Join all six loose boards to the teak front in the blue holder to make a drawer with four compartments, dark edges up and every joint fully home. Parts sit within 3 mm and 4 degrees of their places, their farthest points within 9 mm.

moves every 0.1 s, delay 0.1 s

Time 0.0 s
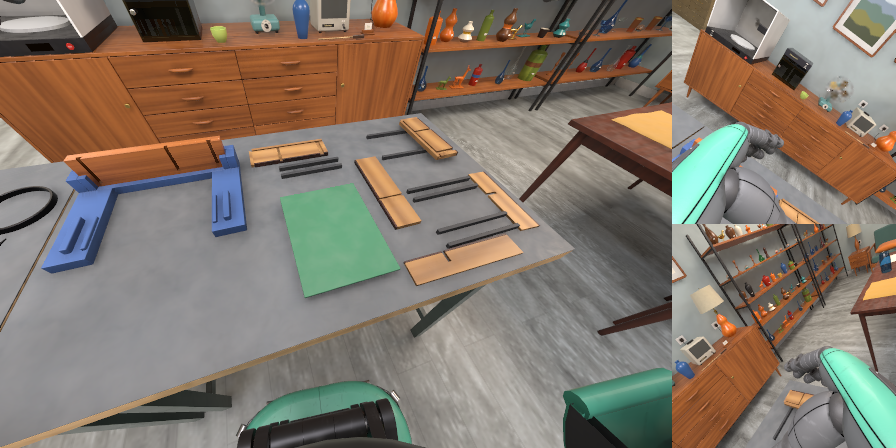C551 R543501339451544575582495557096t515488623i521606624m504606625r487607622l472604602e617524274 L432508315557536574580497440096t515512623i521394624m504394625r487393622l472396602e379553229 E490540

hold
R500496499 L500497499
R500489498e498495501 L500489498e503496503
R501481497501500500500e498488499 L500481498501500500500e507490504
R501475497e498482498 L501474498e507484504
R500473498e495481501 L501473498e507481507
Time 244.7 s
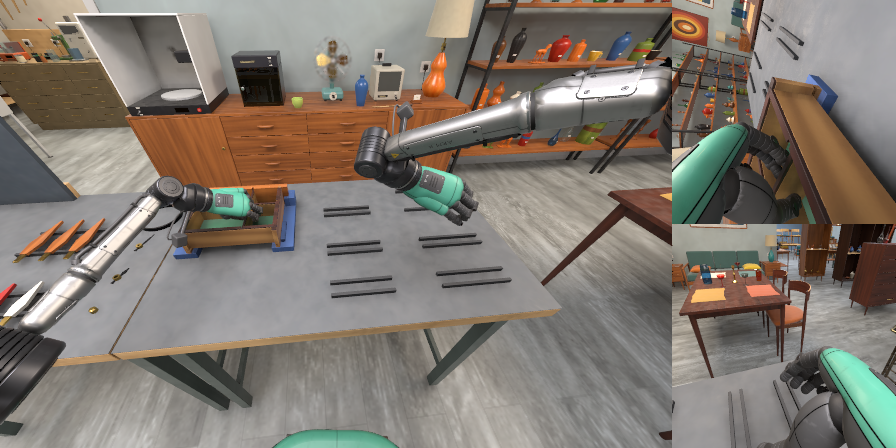C543 R558575351539580546585487449070t515504624i521589626m504589625r487589622l472591609e574507293 L436611377498582557400503492021t515471624i524435625m507434625r491461564l479461559e400576269 E501538

L500481500r499499501
L500475500
L500475500
L500478499r500500501
L500483500
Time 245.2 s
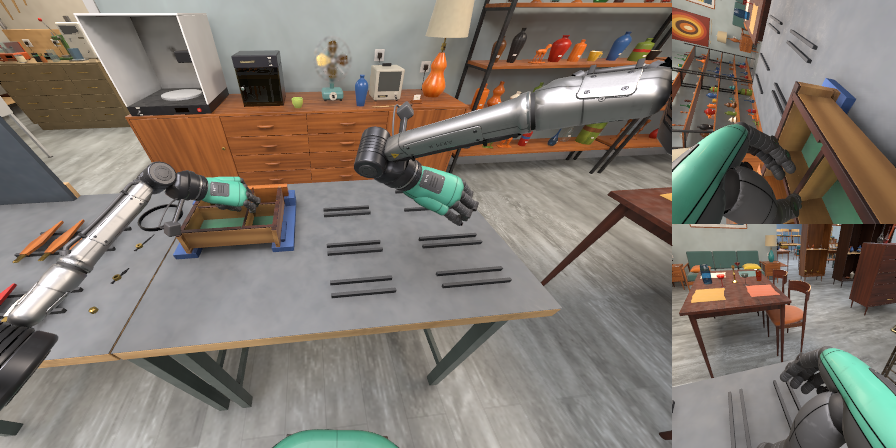C543 R558575351539580546585488449070t515504624i521589626m504589625r487589622l472591609e574507293 L436600377498582557400503491021t515471624i524435625m507434625r490460565l479461559e399572271 E501538

L500492500
hold
hold
L492494497t500504500i500496500m500497500
L483488493t500510500i500490500m500491500
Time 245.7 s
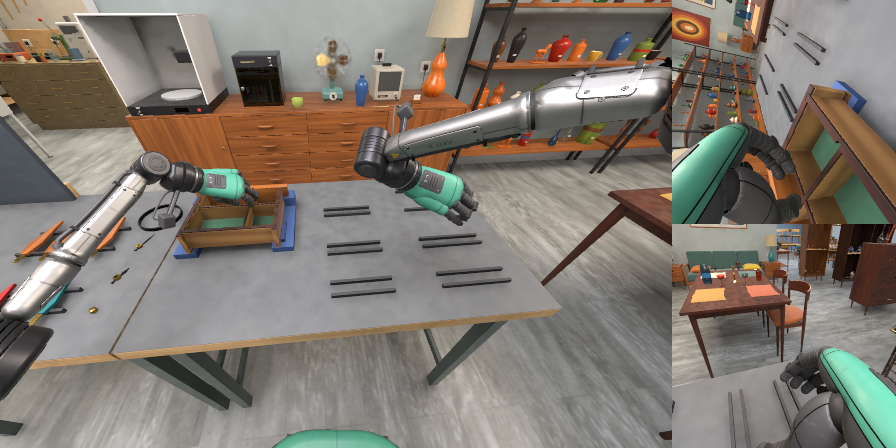C543 R558575351539580546585487449070t515504624i521589626m504589625r487589622l472591609e574507293 L436597377498582557400503491021t515471624i524435625m507434625r490460566l479461559e398571270 E501538

L474483490t500514500i500486500m500487500
R500499499 L470482489
L470482489
L473483490
L479486492
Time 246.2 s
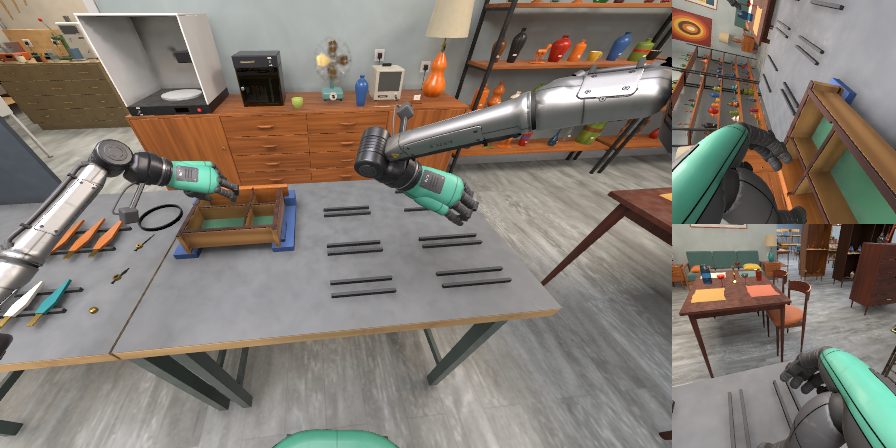C543 R558575351539580546585487449070t515504624i521589626m504589625r487589622l472591609e575507293 L422588372497582557400503491049t515485624i524421625m507421625r490460566l479461559e391567265 E501538

L485490495
L492495497
L497498499
hold
hold
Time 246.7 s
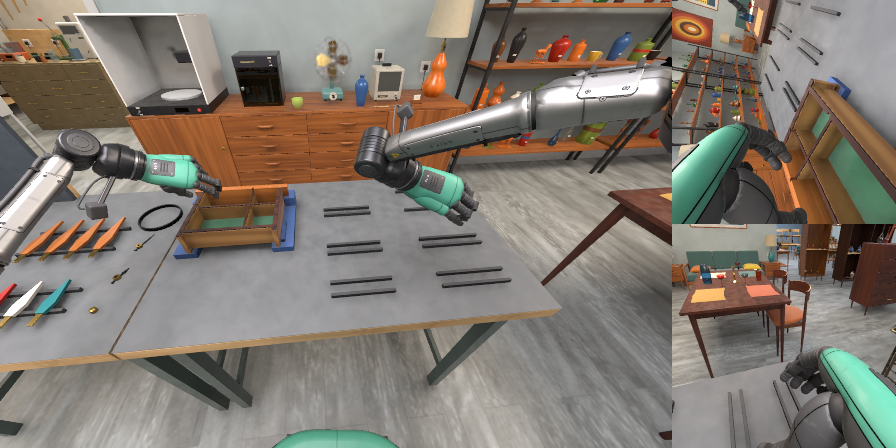C543 R558575351539580546585488449070t515504624i521589626m504589625r487589622l472591609e575507293 L416584370498582557400503491050t515486624i524421625m507421625r490460566l479461559e389566264 E501538

hold
hold
hold
hold
hold
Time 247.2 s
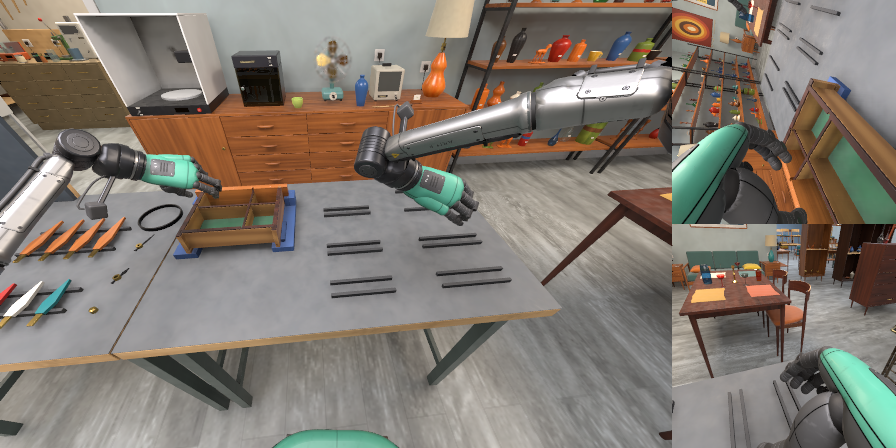C543 R558575351539580546585487449070t515504624i521589626m504589625r487589622l472591609e575507293 L416584370497582557400503491050t515486624i524421625m507421625r490460566l479461559e389566264 E501538

hold
hold
hold
hold
hold
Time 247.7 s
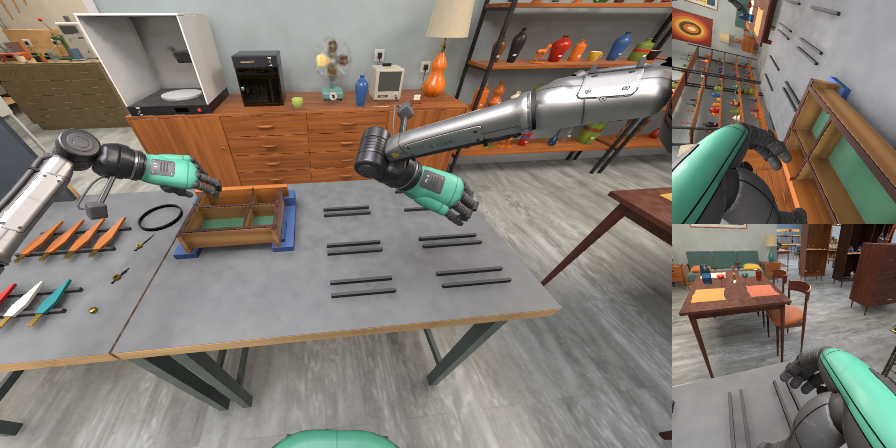C543 R558575351539580546585487449070t515504624i521589626m504589625r487589622l472591609e575507293 L416584370497582557400503491050t515486624i524421625m507421625r490460566l479461559e389566264 E501538

done
